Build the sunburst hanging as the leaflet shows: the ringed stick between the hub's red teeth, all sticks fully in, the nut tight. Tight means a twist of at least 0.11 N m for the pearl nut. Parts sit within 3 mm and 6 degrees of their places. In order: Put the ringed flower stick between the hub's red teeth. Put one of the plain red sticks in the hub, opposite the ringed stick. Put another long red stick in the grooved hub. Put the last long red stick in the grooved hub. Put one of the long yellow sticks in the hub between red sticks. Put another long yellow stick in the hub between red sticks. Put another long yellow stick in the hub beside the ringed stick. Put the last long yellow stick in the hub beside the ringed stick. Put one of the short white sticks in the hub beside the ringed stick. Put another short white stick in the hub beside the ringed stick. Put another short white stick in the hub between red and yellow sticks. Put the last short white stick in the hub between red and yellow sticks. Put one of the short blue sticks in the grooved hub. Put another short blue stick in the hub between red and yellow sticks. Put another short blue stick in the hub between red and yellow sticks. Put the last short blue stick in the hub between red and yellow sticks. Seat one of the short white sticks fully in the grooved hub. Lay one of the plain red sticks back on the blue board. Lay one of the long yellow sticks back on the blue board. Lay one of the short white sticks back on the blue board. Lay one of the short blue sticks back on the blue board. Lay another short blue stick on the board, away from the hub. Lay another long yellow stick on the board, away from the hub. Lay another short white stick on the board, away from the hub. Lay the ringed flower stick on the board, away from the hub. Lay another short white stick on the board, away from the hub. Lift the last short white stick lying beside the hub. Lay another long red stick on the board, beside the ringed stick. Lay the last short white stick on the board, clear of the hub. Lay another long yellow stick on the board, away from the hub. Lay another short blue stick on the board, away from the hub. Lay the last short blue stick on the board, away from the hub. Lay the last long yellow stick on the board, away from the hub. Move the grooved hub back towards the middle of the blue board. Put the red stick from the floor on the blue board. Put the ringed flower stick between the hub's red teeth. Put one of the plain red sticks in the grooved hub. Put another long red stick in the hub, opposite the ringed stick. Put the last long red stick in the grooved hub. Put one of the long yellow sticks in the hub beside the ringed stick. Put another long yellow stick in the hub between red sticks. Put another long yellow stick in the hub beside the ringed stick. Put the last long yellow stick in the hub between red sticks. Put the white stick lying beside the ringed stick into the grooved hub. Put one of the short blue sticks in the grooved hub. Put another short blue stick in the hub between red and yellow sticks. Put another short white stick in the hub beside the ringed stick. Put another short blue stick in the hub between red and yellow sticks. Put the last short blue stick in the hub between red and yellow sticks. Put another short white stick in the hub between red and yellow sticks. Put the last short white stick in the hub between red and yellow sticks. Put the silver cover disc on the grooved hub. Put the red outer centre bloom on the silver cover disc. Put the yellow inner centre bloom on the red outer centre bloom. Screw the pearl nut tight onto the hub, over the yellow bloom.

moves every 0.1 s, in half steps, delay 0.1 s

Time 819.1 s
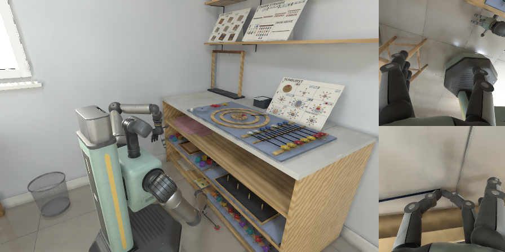C522 R525821560515596523443489582000t500491643i523594636m500506646r477588640e503734465 L439681602500600500566500425126t500576645i523426647m500426647r477426647e365607593

R497500497i500502498r500503498
Rt500501500
R499500499m500497499
R499498499
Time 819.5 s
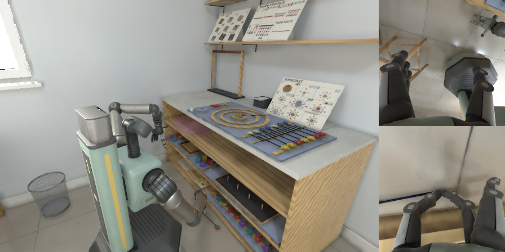C522 R524822560515596523443489582000t500491643i523591638m500506646r477590639e502735465 L439681602500600500566500425126t500576645i523426647m500426647r477426647e365607593

R497498497
Ri500505496m500497499
hold
hold
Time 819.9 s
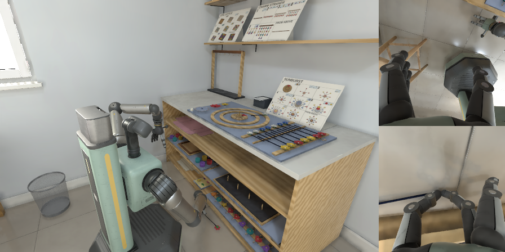C522 R524822560515596523443489582000t500491644i523591639m500506646r477590638e502735464 L439681602500600500566500425126t500576645i523426647m500426647r477426647e365607592

hold
R501492501t500502500
R503486500
R507482496
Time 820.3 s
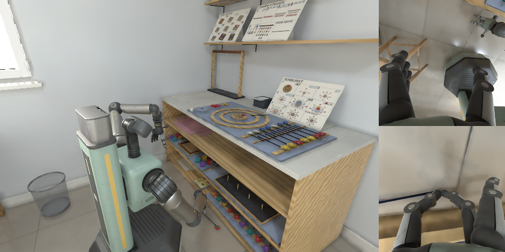C522 R524820560516596523443489582000t500491644i523591638m500506646r477590638e503735464 L439681602500600500566500425126t500576645i523426647m500426647r477426647e365607592

R516482491m500496499
R532486481501502499500
R545492471502502496500
R549500464500504497500
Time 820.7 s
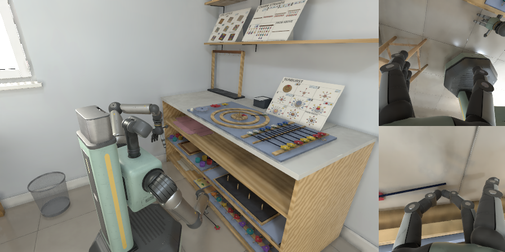C522 R532818555518596523444490582000t500491644i523591638m500505646r477590638e505735460 L439681602500600500566500425126t500576645i523426647m500426647r477426647e365607592

R542504466500504500500
R528512474
R513516482
R506514489
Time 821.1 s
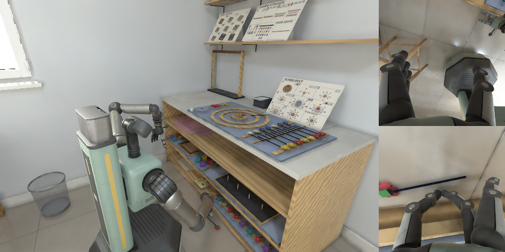C522 R537820550517596523445490583000t500491644i523591638m500505646r477590638e507735456 L439681602500600500566500425126t500576645i523426647m500426647r477426647e365607592

R502508496
R497504500500502500500
R492500497
R486500491499504501500
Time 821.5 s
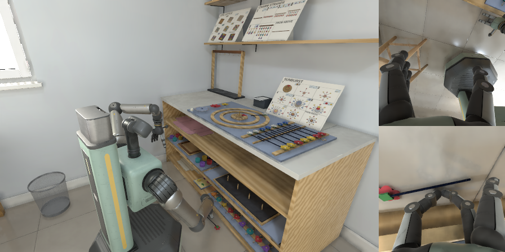C522 R537821549518596523446490584000t500491644i523591638m500505646r477590638e507735456 L439681602500600500566500425126t500576645i523426647m500426647r477426647e365607592

R483498488500508503500
R479498487498510504500
R478498480497510506500
R478498480497512506500
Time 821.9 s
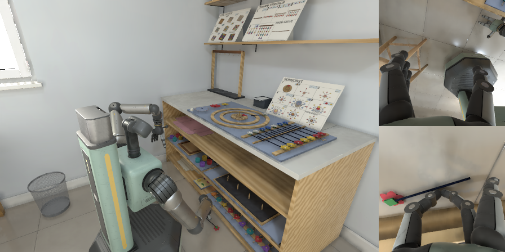C522 R532821546516597520452490587000t500491644i523591638m500505646r477590638e504737453 L439681602500600500566500425126t500576645i523426647m500426647r477426647e365607593

R479500478497514506500
R481498480498512504500
R484498477497512506500
R488498476497514506500
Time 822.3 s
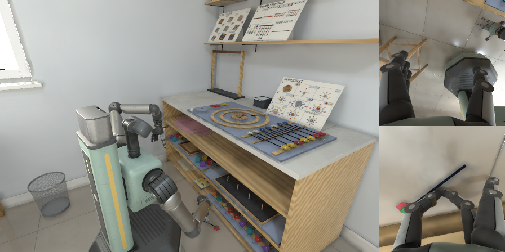C522 R528821541514598517461490592000t500491644i523591638m500505646r477590638e500739449 L439681602500600500566500425126t500576645i523426647m500426647r477426647e365607593

R487500474497514506500
R488500473497512506500
R491498473498512507500
R494498473500514506500
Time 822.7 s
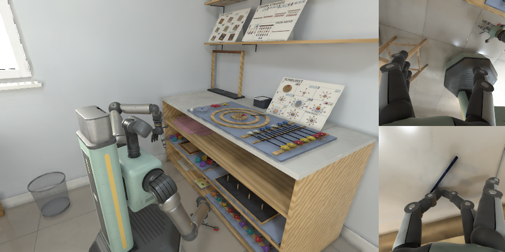C522 R526821535511598514471490595000t500491644i523591638m500505646r477590638e496741446 L439681602500600500566500425126t500576645i523426647m500426647r477426647e365607593

R494500476498512504500
R496500479498510504500
R499498482498508504500
R499498487
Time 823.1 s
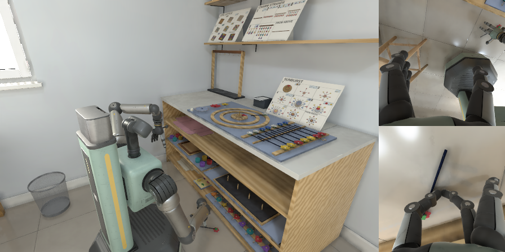C522 R525821530508599512480490597000t500491644i523591638m500505646r477590638e492743443 L439681602500600500566500425126t500576645i523426647m500426647r477426647e365607593

R500498494500502500500
R500494500500502500500m500496498
R500488503499502501500
R506480497497508506500
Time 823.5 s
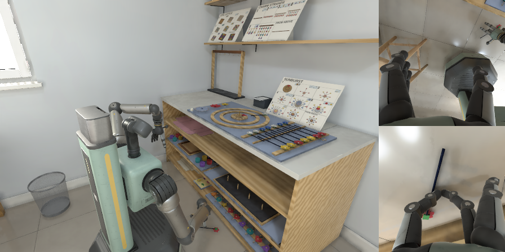C522 R525820530508599511482490598000t500491644i523591638m500505646r477590638e492743443 L439681602500600500566500425126t500576645i523426647m500426647r477426647e365607593

R514474489493516510500
R520476484490522512500
R522482482490522512500
R517490486494516508500
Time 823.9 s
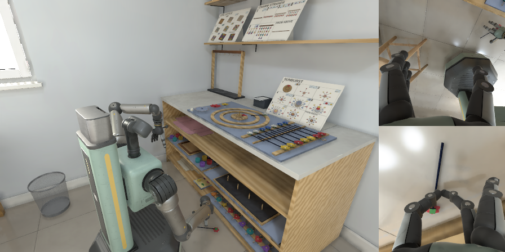C522 R529816526501600505496495600000t500491644i523591638m500505646r477590638e486744450 L439681602500600500566500425126t500576645i523426647m500426647r477426647e365607593

R512496492
R504498496500502500500
R501498499m500497498
hold
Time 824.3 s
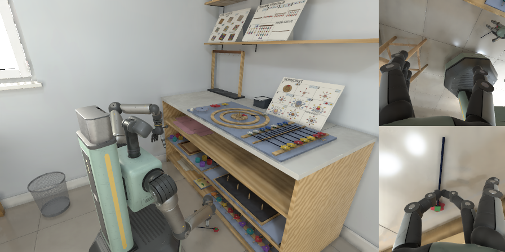C522 R530815525500600504499496600000t500491644i523591638m500505646r477590638e486744451 L439681602500600500566500425126t500576645i523426647m500426647r477426647e365607593

hold
hold
hold
Rm500497499r500501499
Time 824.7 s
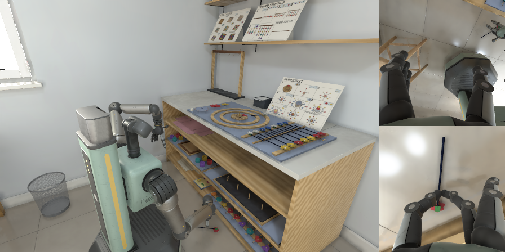C522 R530815525500600504499496600000t500491644i523591638m500505646r477590638e486744451 L439681602500600500566500425126t500576645i523426647m500426647r477426647e365607593

Rt500498500m500502500r500505496
Rt500493501i500510492m500508501r500510492
Rt500492501i500509493m500510501r500510493
Ri500507494r500508494
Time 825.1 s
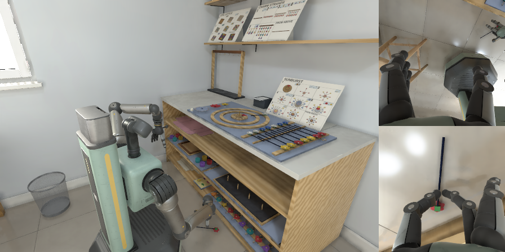C522 R530815525500600504499496600010t500485645i523598634m500513647r477600631e486744451 L439681602500600500566500425126t500576645i523426647m500426647r477426647e365607593

Ri500504497
Ri500504496
Rr500501499
hold
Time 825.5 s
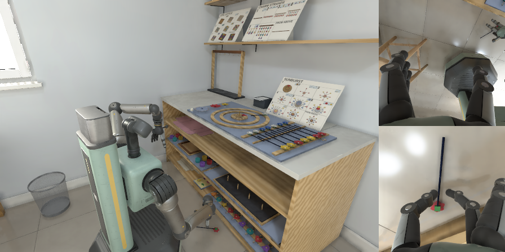C522 R530815525500600504499496600015t500483645i523601630m500516647r477601631e486744451 L439681602500600500566500425126t500576645i523426647m500426647r477426647e365607593

Rr500503497
hold
hold
hold
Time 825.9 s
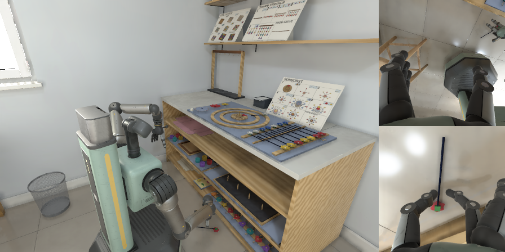C522 R530815525500600504499496600015t500483645i523602629m500516647r477601631e486744451 L439681602500600500566500425126t500576645i523426647m500426647r477426647e365607593

hold
hold
hold
hold
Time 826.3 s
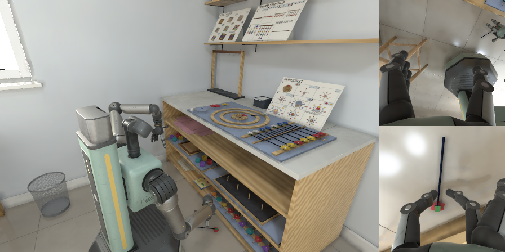C522 R530815525500600504499496600015t500483645i523602629m500516647r477601631e486744451 L439681602500600500566500425126t500576645i523426647m500426647r477426647e365607593

hold
hold
hold
hold
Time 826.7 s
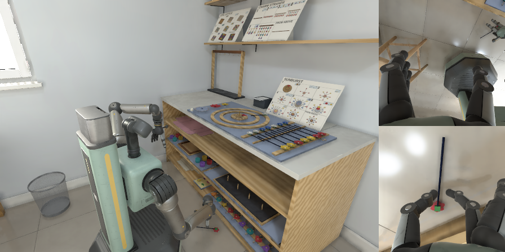C522 R530815525500600504499496600015t500483645i523602629m500516647r477601631e486744451 L439681602500600500566500425126t500576645i523426647m500426647r477426647e365607593

hold
hold
hold
hold
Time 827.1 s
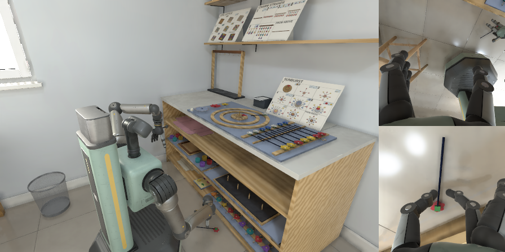C522 R530815525500600504499496600015t500483645i523602629m500516647r477601631e486744451 L439681602500600500566500425126t500576645i523426647m500426647r477426647e365607593

hold
hold
hold
R496500498500506500500
